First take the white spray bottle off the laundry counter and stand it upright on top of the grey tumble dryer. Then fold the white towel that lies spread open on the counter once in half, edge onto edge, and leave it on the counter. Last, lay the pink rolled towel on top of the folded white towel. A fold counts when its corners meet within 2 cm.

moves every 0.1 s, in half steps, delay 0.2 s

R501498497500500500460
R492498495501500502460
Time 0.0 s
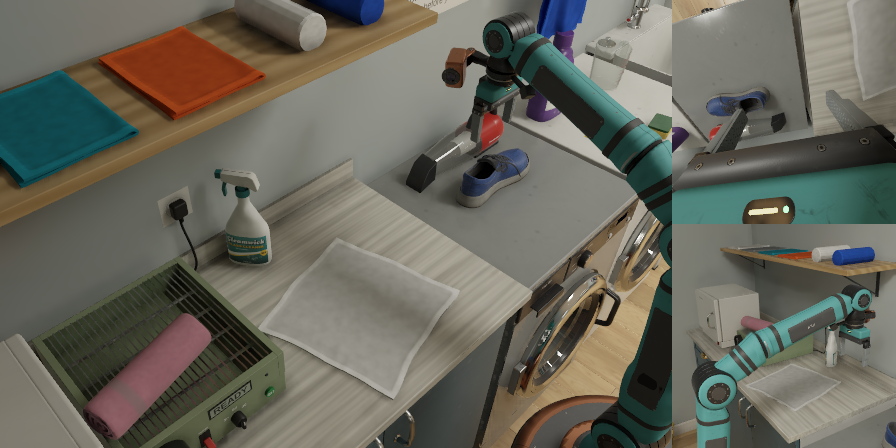C542 R588712566500600500427500432110

R475500490501498504469
R446504481504494505500
R416506474505490509500
R389510466507486512500
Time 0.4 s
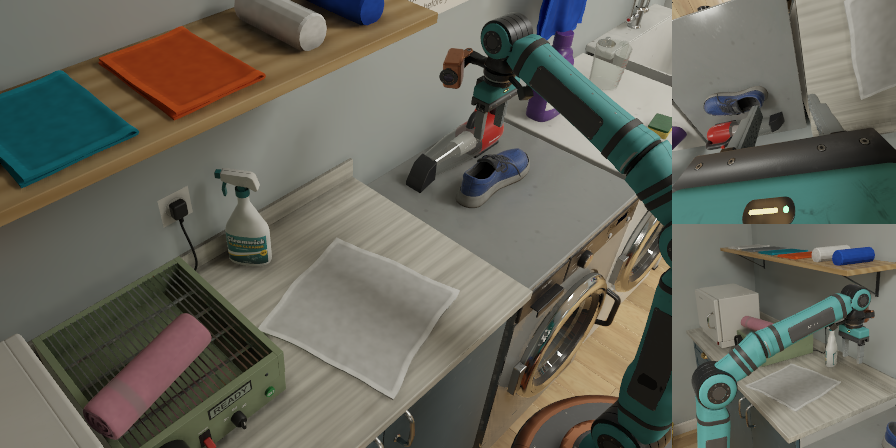C542 R585712566499600500428499431065

R373510462509482518500
R365512458510480522500
R363510457511478524500
R361510458512476526500
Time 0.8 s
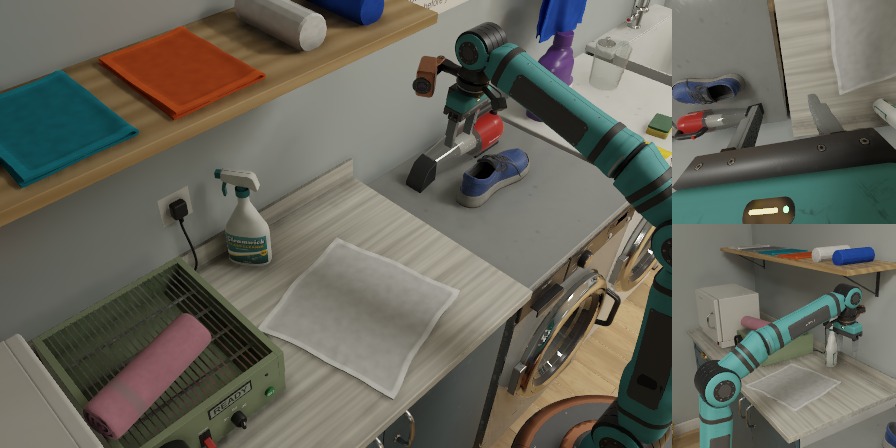C542 R565715560491599505434497425065

R361510458514474527500
R359512458515472529500
R360510456513472529500
R361510458513472529500
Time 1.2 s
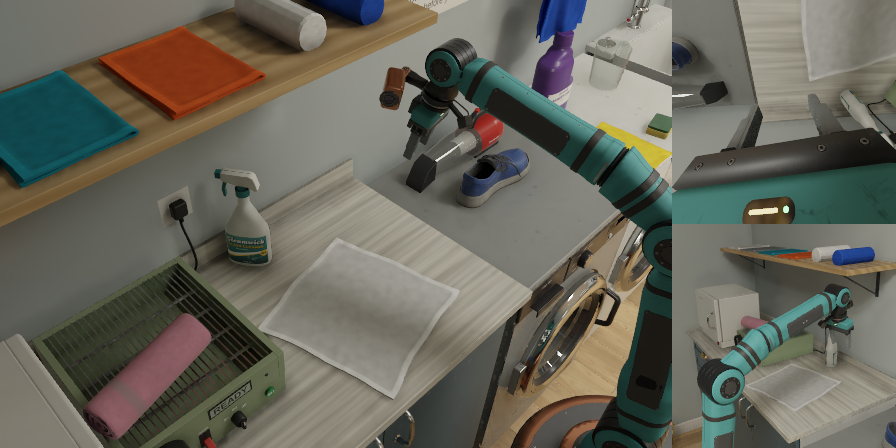C542 R540717553475596510447495415065

R360508456513472529500
R361508458514474527500
R360508456512474527500
R361508458512476526500
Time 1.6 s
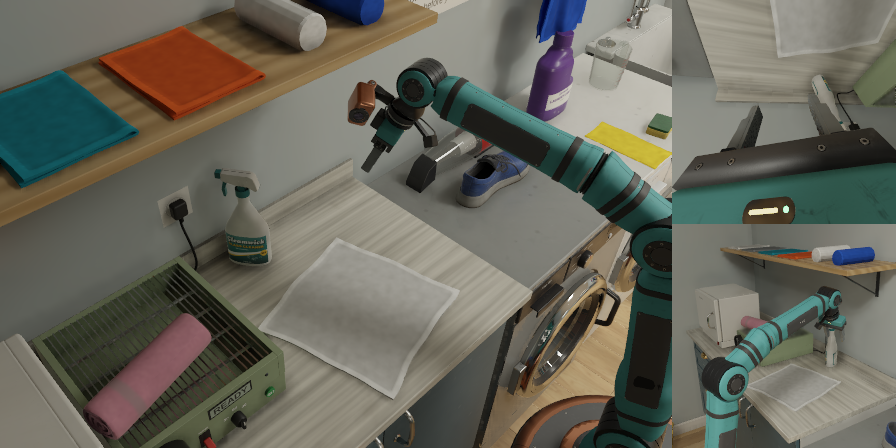C542 R518719546460591512461495408065

R363510457511478524500
R370508459510480522500
R381508461509484518500
R405506469506488515500
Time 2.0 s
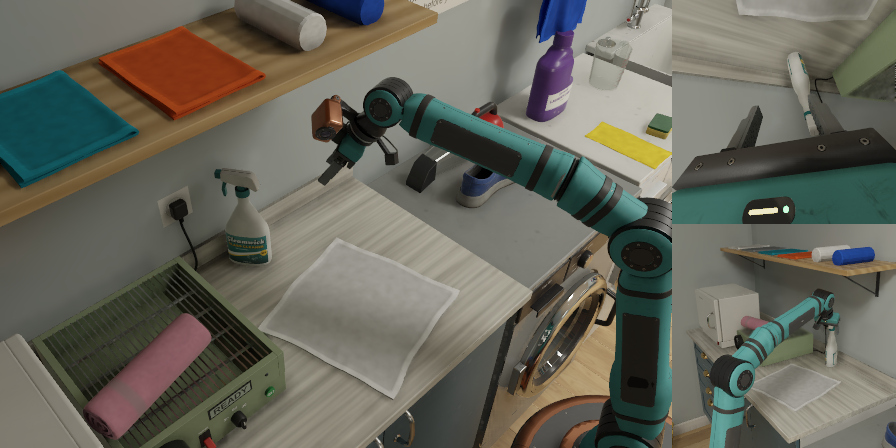C542 R492721538445583511476497403065

R430504479503492509500
R462500489
R483498495501498504500
hold
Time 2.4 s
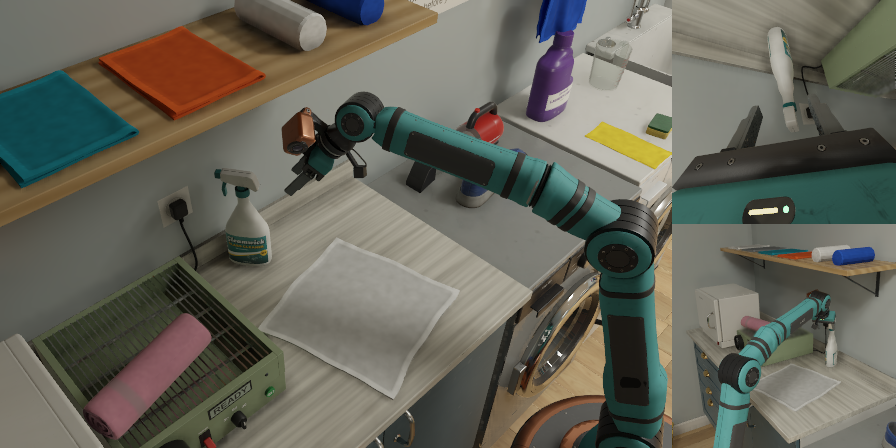C542 R472723532437577510485500401065

R504496499
hold
hold
hold
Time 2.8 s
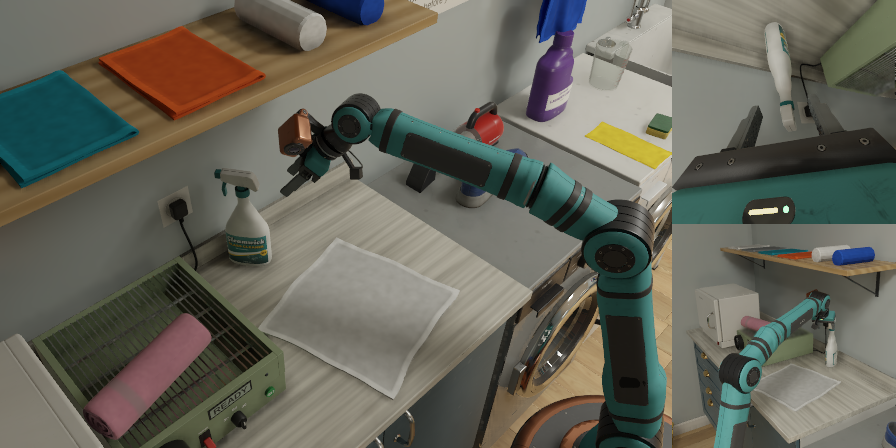C542 R471723532436577510485500401065

hold
R504494500
hold
R506494500
hold
R504496500
hold
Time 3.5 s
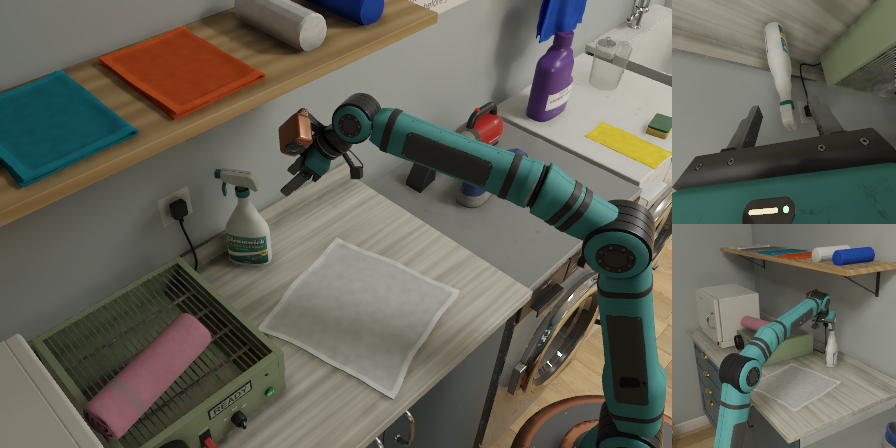C542 R471722532436577510485500401065

R501496502
R490498502
R474502505
R452508509
R437512513
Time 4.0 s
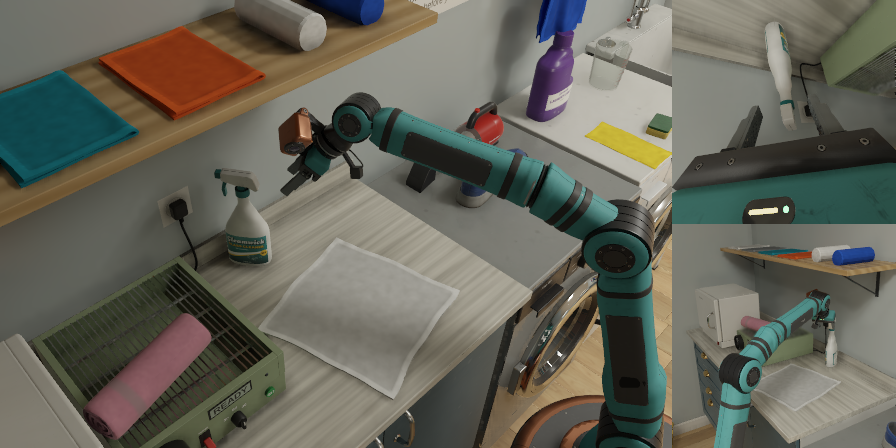C542 R471722532436576510485500401065

R426512513
R422512514
R420510515
R425510515
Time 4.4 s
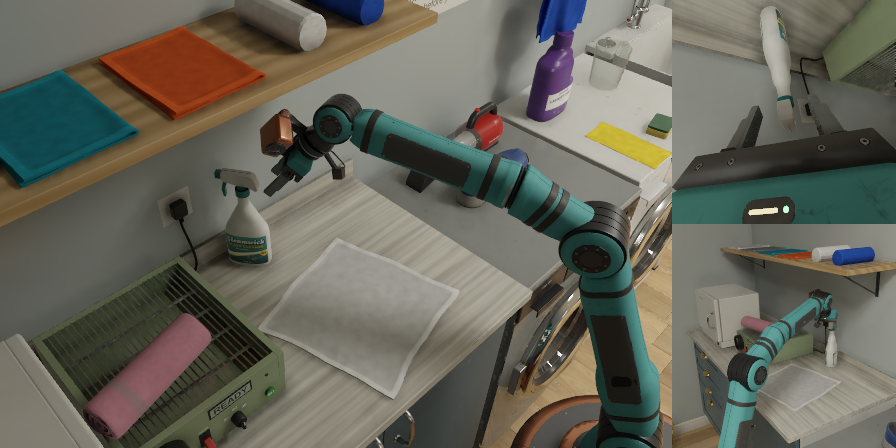C542 R460724534437577510485500401065

R438508512
R456506508
R476500505
hold
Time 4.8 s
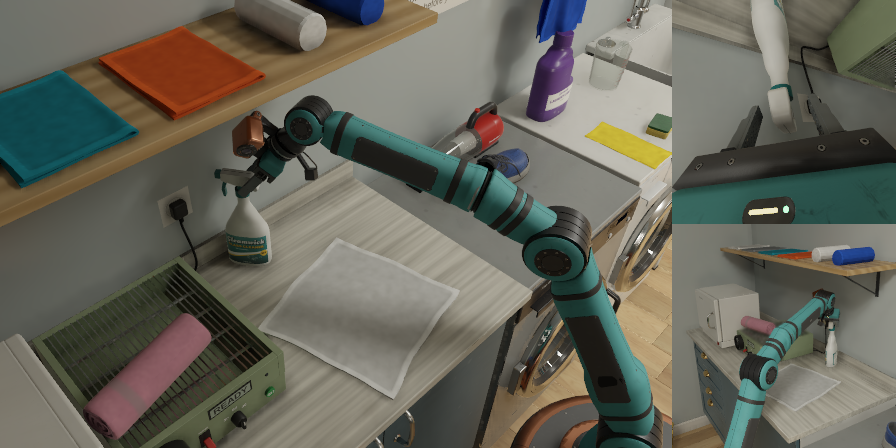C542 R447727536437577510485500401065

hold
hold
hold
R502498499500500500460
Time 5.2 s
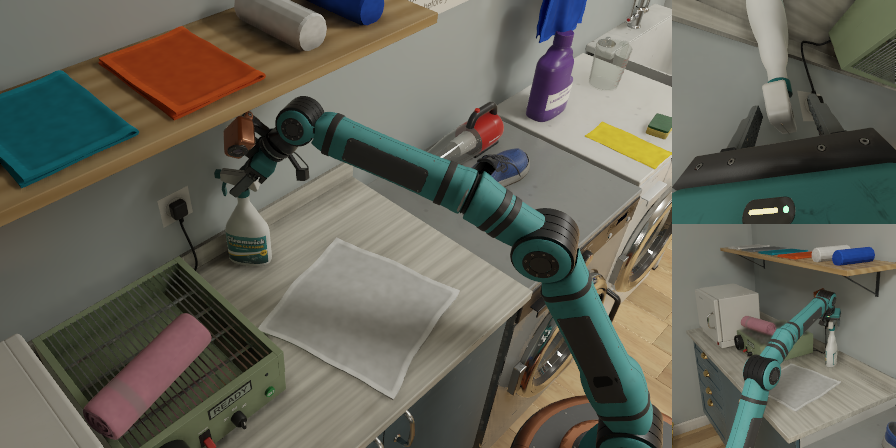C542 R443727537436577510485500401065

R502496499500500500460
R504496499500500500460
R504496500500500500460
hold
hold
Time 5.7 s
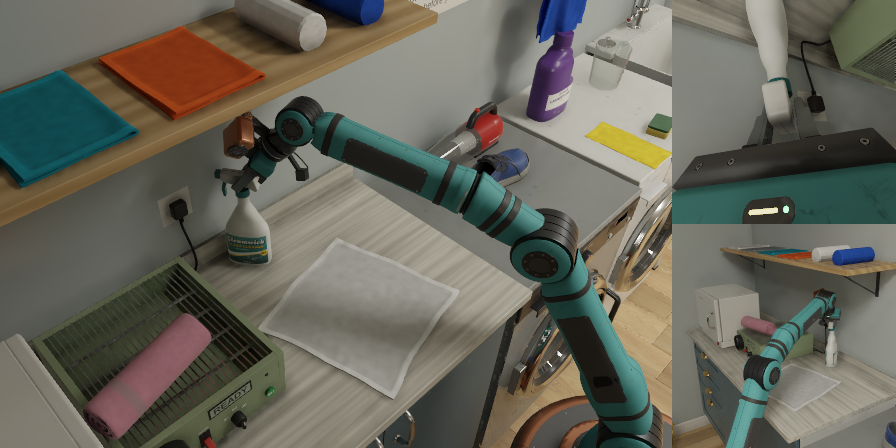C542 R442727537437577510485500401025

hold
hold
hold
hold
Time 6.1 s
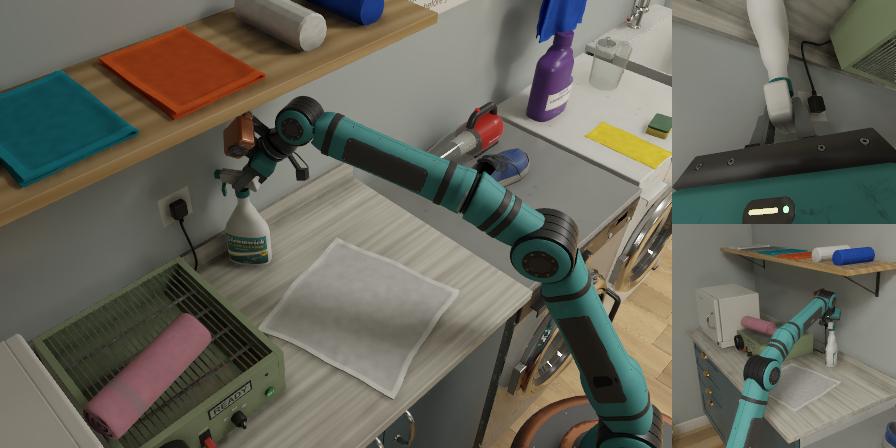C542 R443727537437577510485500401024

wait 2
R508480497
R516462496
R544438499
R574426505501504504500
R611436512501508504500
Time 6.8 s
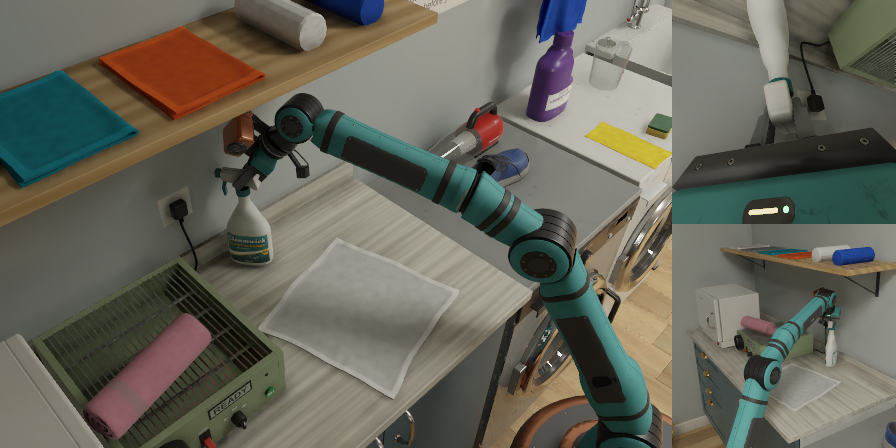C542 R443725537438578509485500401024

R633460519501510502500
R644484526500512500500
R647494529500514500500
R645496528500518500500
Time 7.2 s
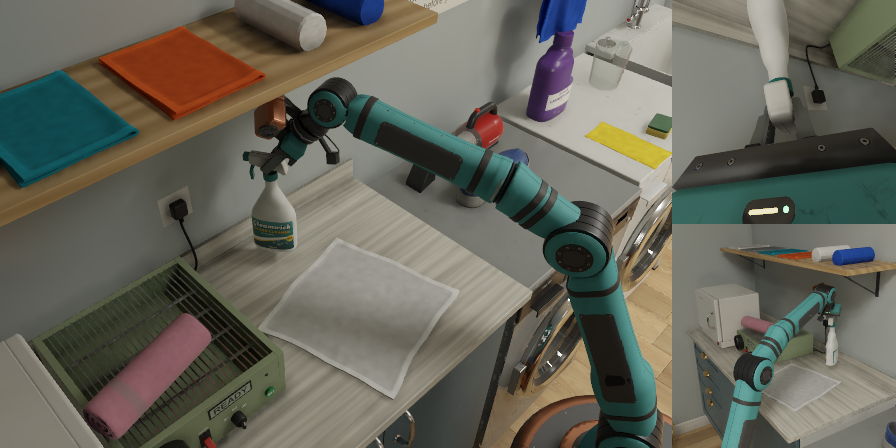C542 R462716539436576513481500402024

R646494527498518501500
R646494527497518499500
R647494529499520498500
R645496529500520500500
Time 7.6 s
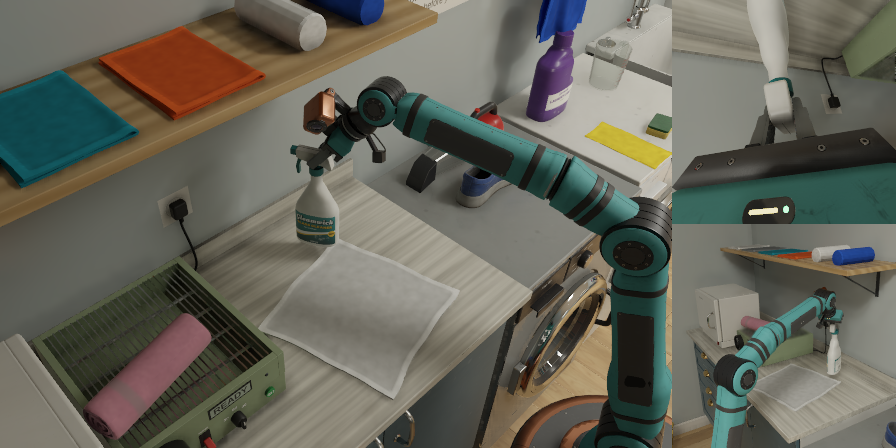C542 R485717544438576518472500404024

R646494527501522502500
R646494527499520503500
R647494529500522500500
R647496529500522500500
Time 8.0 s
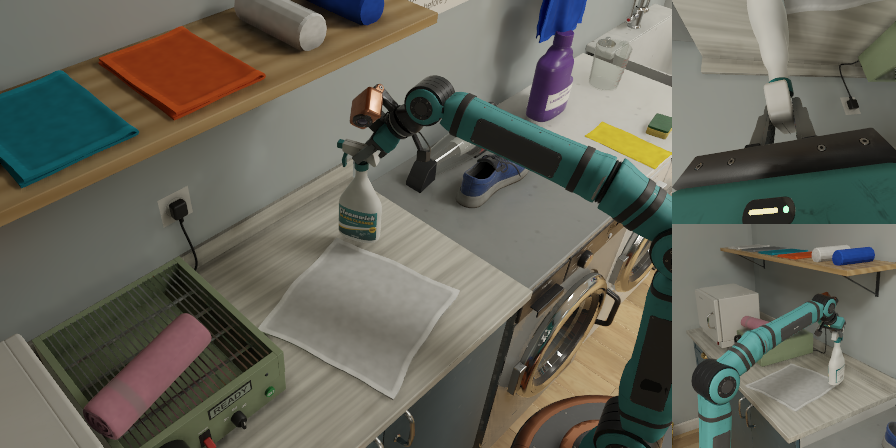C542 R514717550441576526459500409024

R645496529500522500500
R646494527500520500500
R646494527500520500500
R645494528500520500500
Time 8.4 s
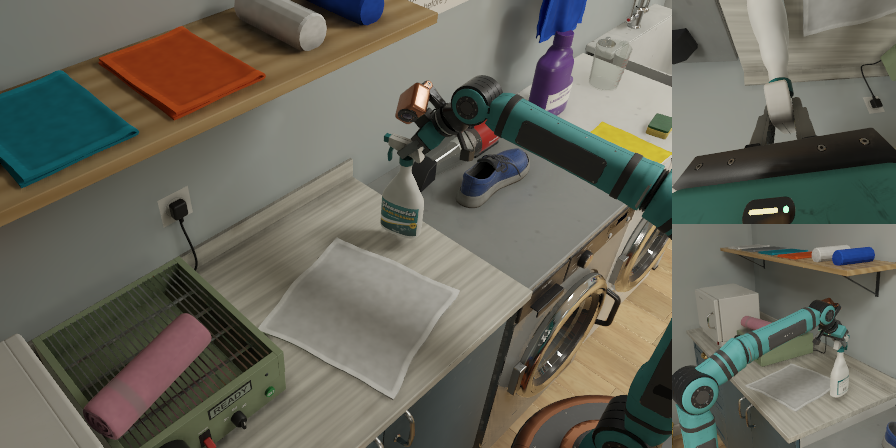C542 R537718554445577533449500414024

R645496528501520502500
R645496528501520502500
R646496525501518502500
R646496525500516500500
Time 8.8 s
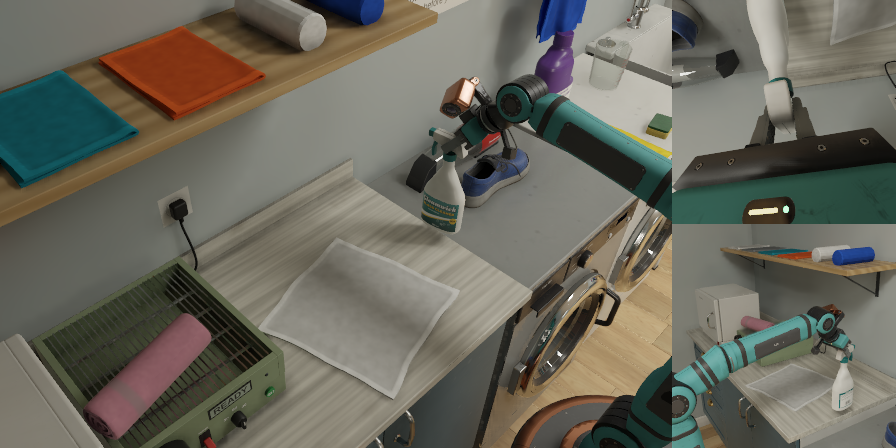C542 R562718559449577539439500421024

R644502526500514500500
R636522527502514499500
R626544524502512499500
R600568516
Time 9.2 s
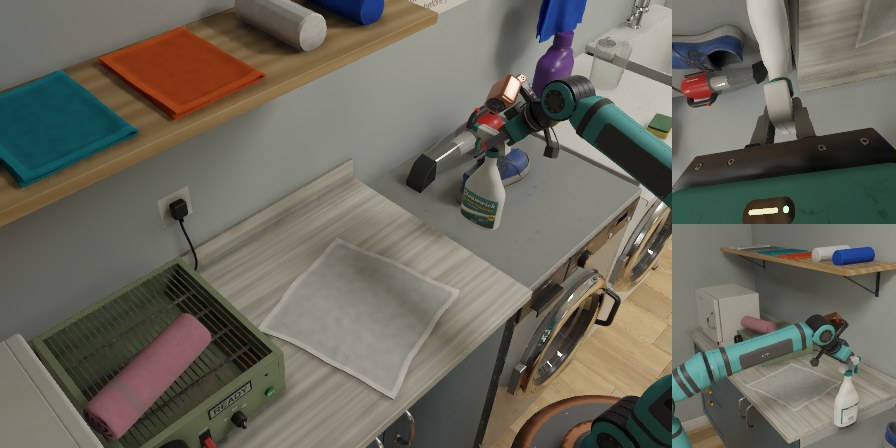C542 R588719564453577544431499427024

R573580512
R543572507
R525554504
R513526500
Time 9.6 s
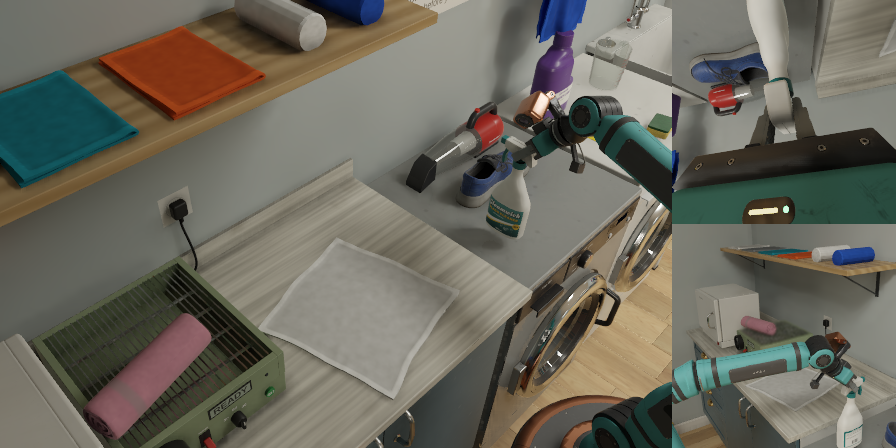C542 R608732568455576547428500431024

hold
hold
hold
hold
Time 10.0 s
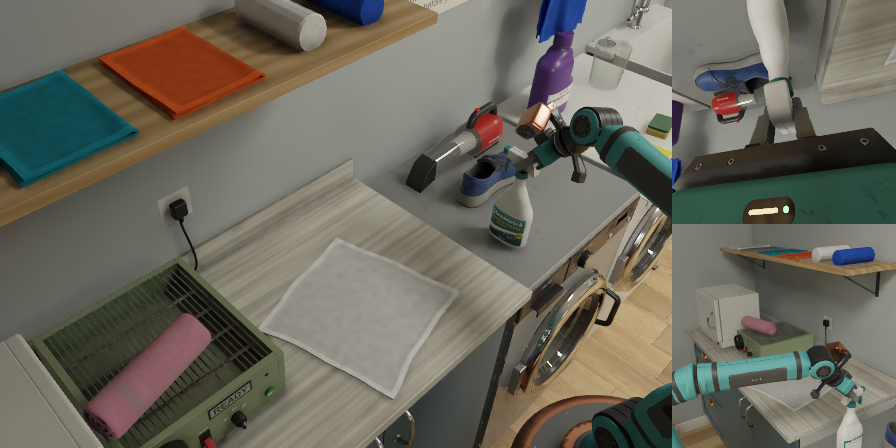C542 R610738568456577547428500431024

hold
hold
R500494496
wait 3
R501494497
R501500497
R501504497
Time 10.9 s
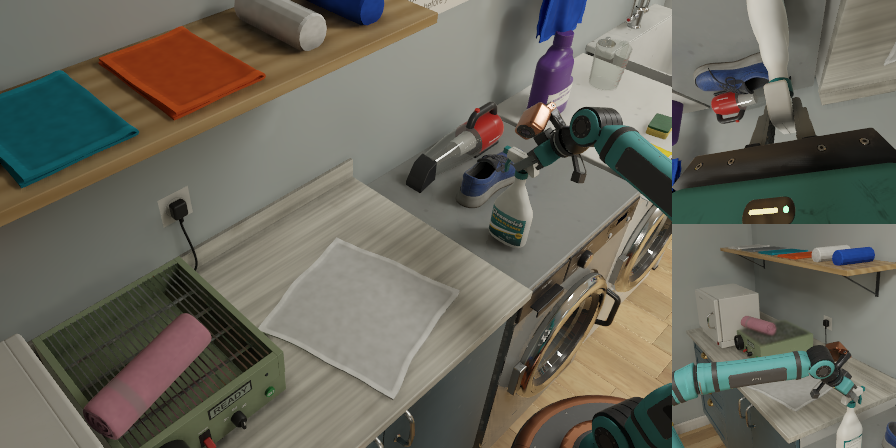C542 R610738568456577547428500431024

R501506497
R503506497
R503508497
R503510497
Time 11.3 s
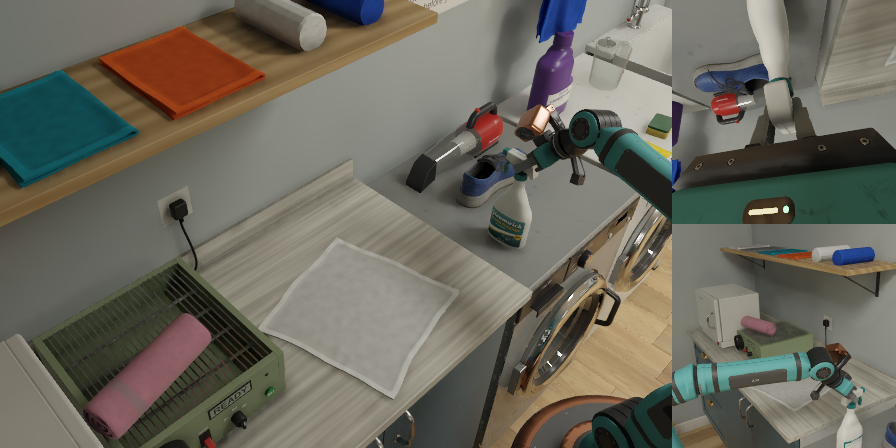C542 R610740568456577547428500431024

R501494497
hold
hold
hold
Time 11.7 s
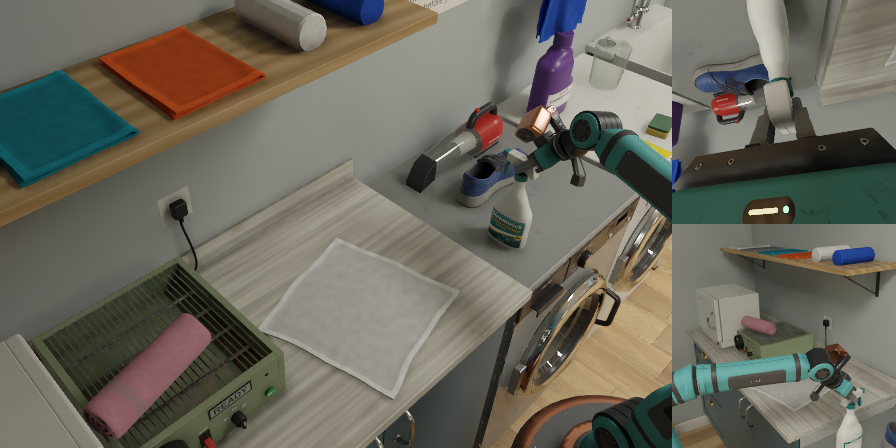C542 R610740568456576547428500431024

hold
hold
R501498497500500500532
hold
hold
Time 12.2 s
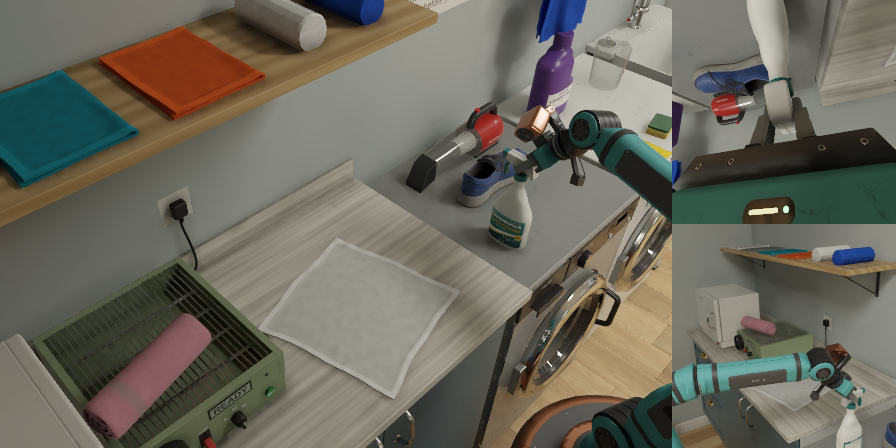C542 R610740568456577547428500431024

hold
R503490497
R509474490
R518450480
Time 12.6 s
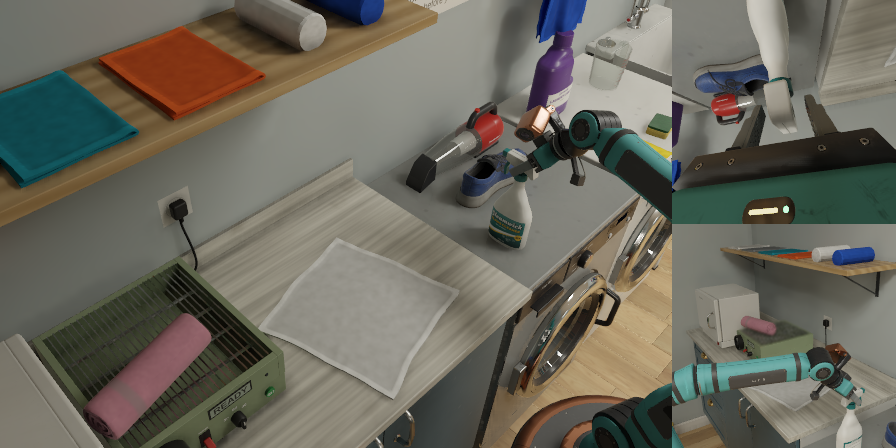C542 R610740568456577547428500431056

R528424471
R521410454
R504412435497500499500
R475434415496498495500
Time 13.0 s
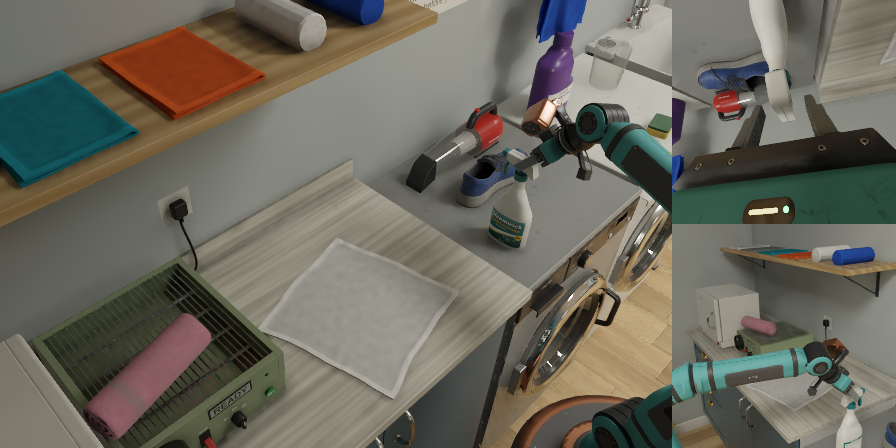C542 R612735566456577547428500431056

R449460404495496493500
R430482398493496492500
R423492396491496493500
R421496397490494491500
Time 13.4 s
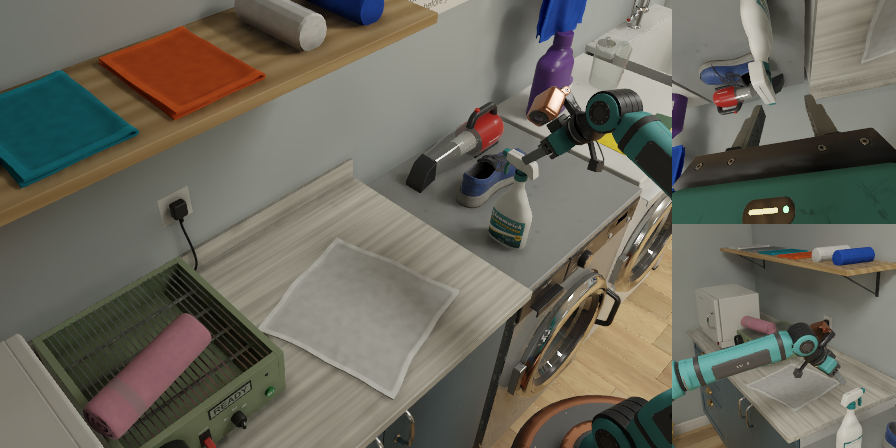C542 R609720552457578545428501430056

R421498397490494489500
R421500397490494489500
R421504395490494489500
R417510392487492488500
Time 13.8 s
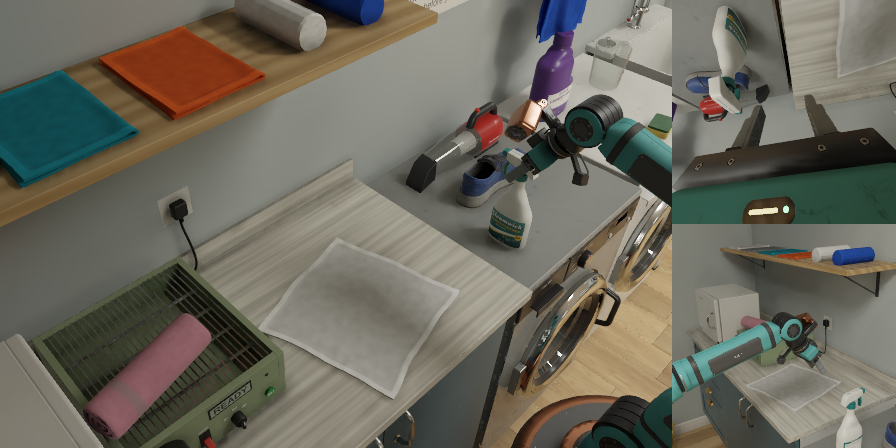C542 R595719534461583540430502429056

R416520388486492486500
R413530387484492485500
R415540384483492483500
R415552386483492483500
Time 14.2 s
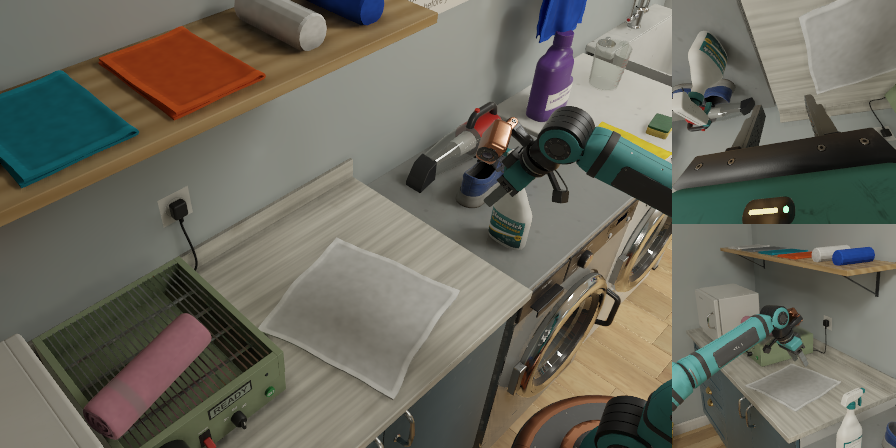C542 R581721515467589533433503426056

R419562389483492483500
R422570392483490483500
R426578397485490482500
R427586401486492484500
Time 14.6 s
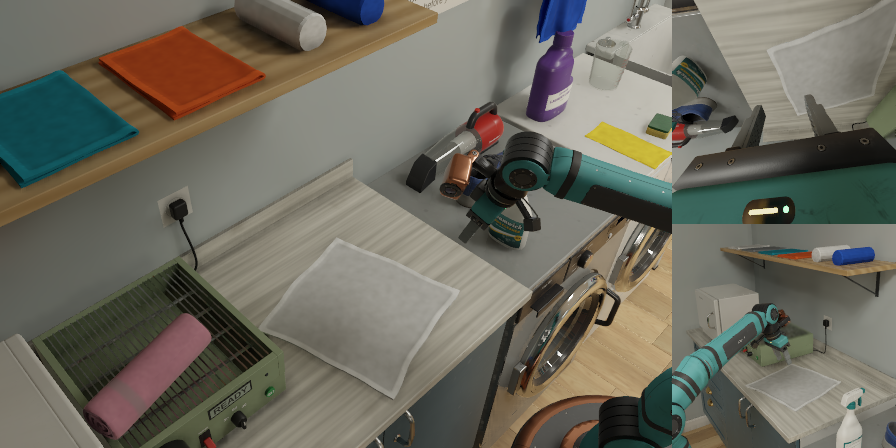C542 R566729495476594523436503423056

R430592404486494484500
R431594406484494487500
R433594405484492487500
R431594406486492486500
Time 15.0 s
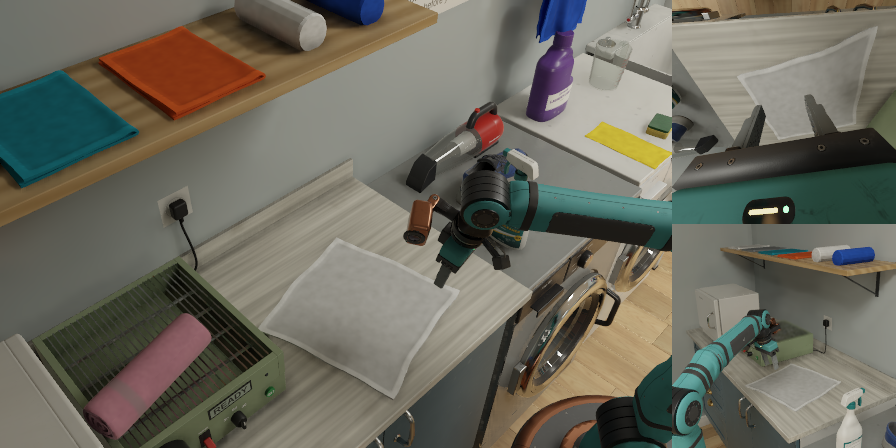C542 R553744477485598515440503420056

R432594408487494488500
R432594408489496487500
R436588413490496489500
R440582418490496491500
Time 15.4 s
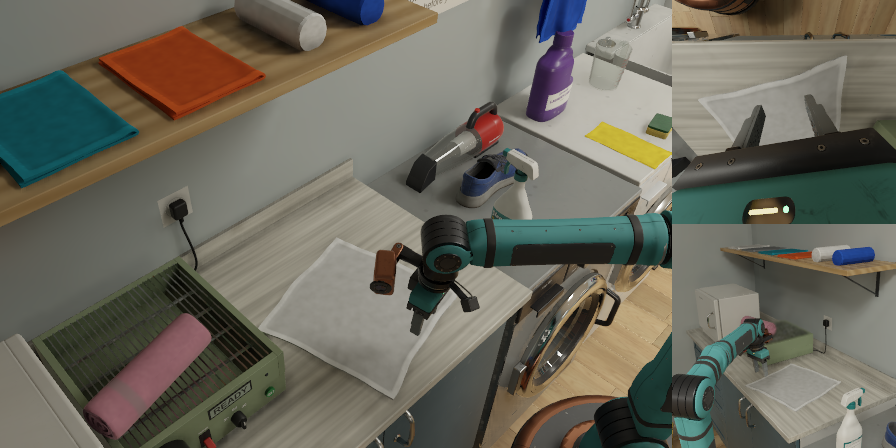C542 R540760461493600507444502417056

R452566434
R466548453495498498500
R481526473
R493510488
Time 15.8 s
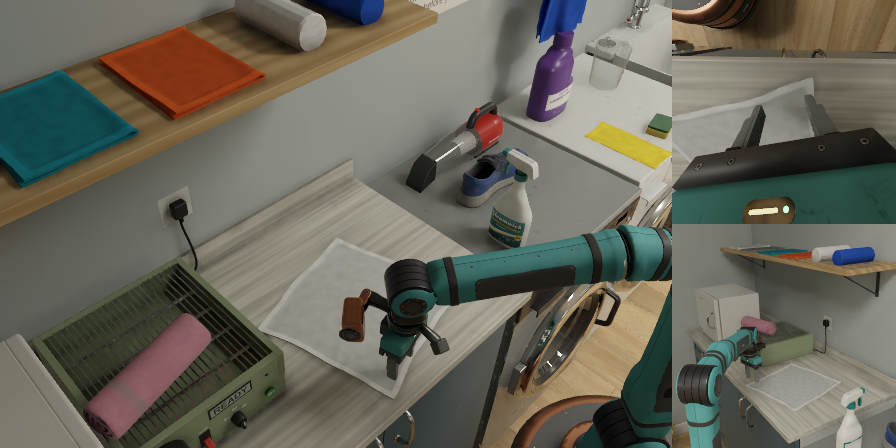C542 R529775446499600501446501416056

hold
hold
hold
hold
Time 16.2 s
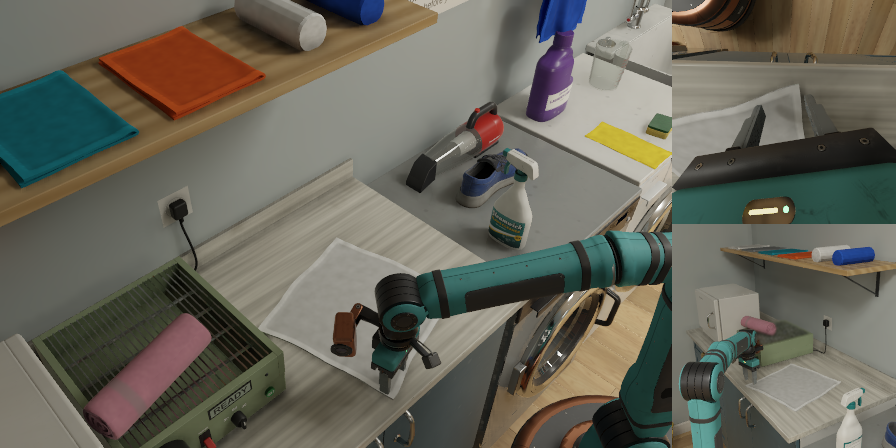C542 R526779443500600500446500416056

hold
R503498501
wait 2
R504500500500500500476
R507510495500498500500
R509524490
R507532491
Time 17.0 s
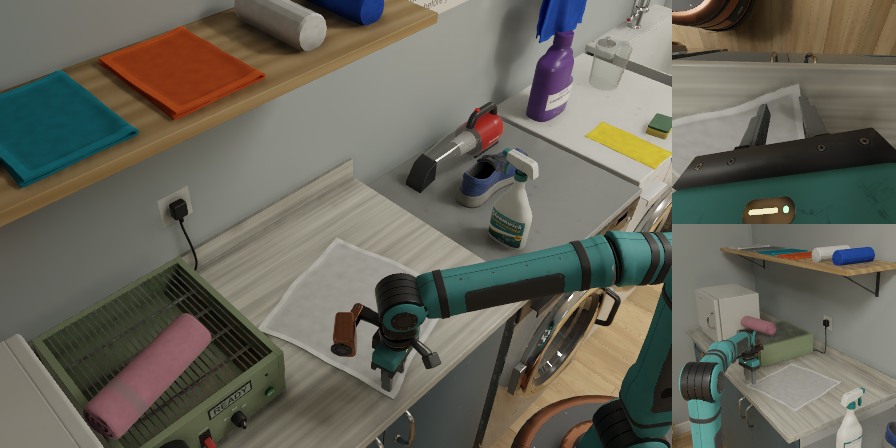C542 R526780443500600500446500416032

R506534493
R503522497
hold
hold
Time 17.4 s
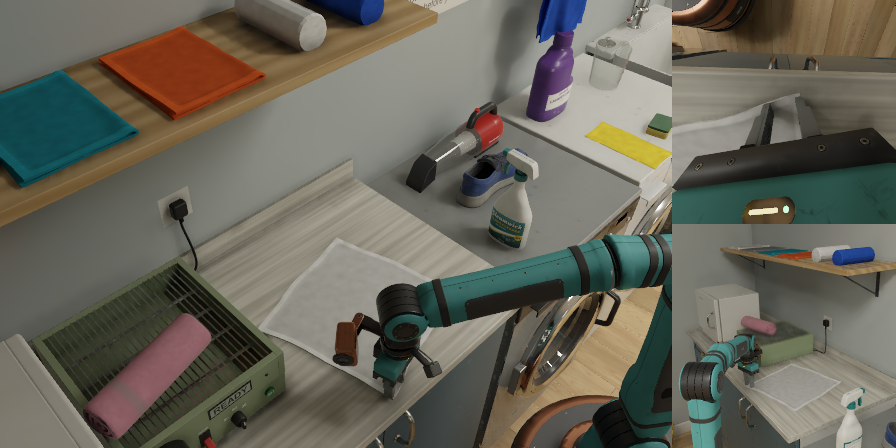C542 R527785441500600500447500415032

hold
R503500501497500499490
R503502501497500499490
R502502499500500500490
R504500499500500500490
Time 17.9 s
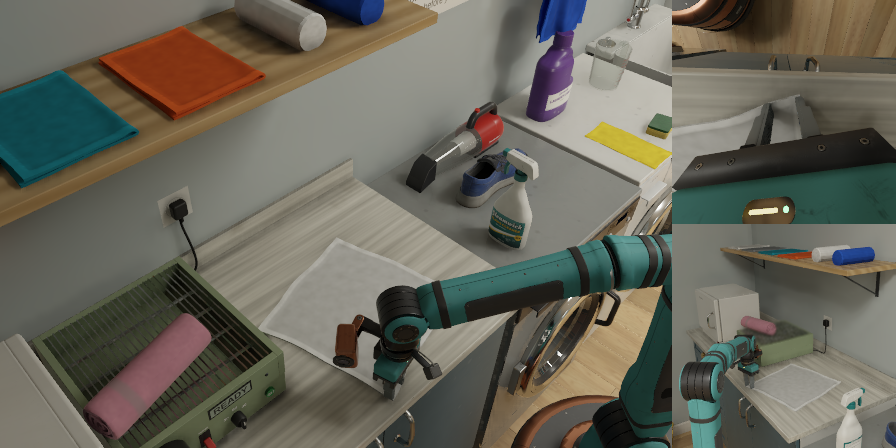C542 R527786441500600500447500415031

R504502499500500500490
R504502499500500500494
R502502499500500500494
hold
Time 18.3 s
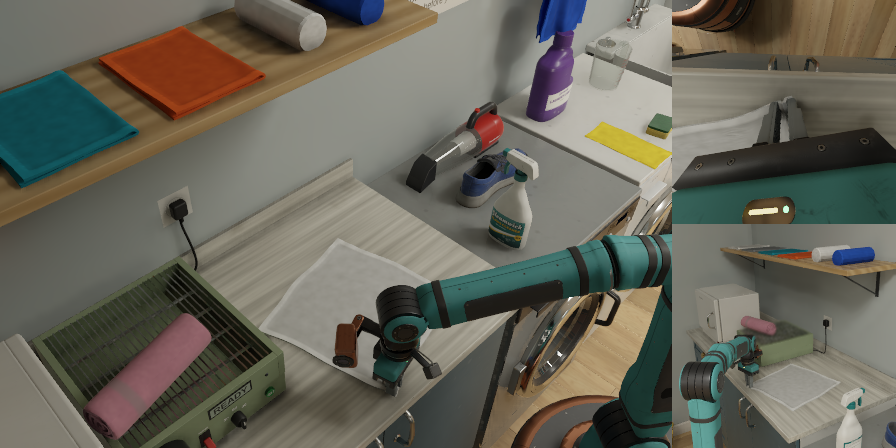C542 R527786441500600500447500415012

hold
hold
R503484508
R504466516
R505436530
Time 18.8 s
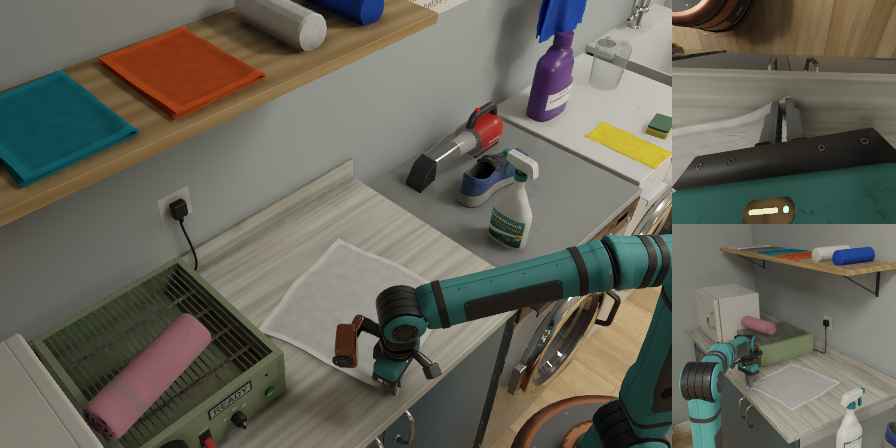C542 R527786441500600500447500415008

R507412542
R514398555
R524398566
R539408577
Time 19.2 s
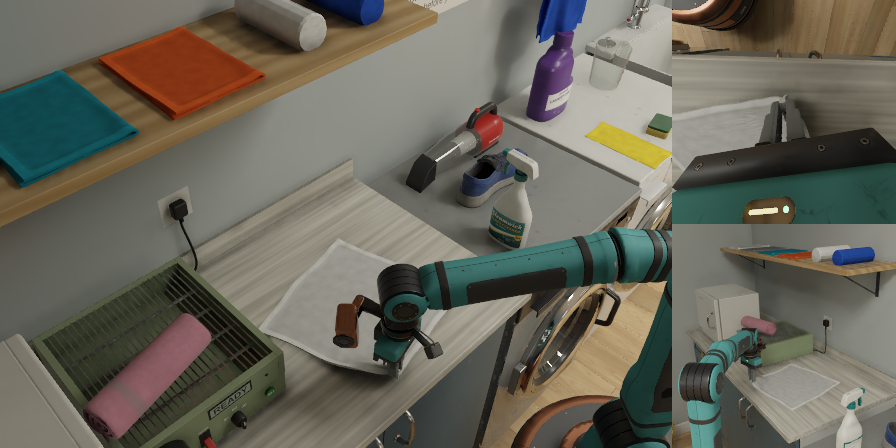C542 R527775447500600500447500415008

R553424585
R564450592
R571472595
R575494594
